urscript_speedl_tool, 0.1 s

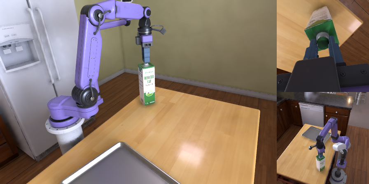R 23 267 869, 0 100 0, -20 0 98, 26. Camera 521, -3 46 89, 100 6 0

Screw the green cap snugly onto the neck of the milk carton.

speedl(in_tool([0.000, 0.001, 0.026, 0.00, 0.00, 0.00]), a=5)
rq_move(254)
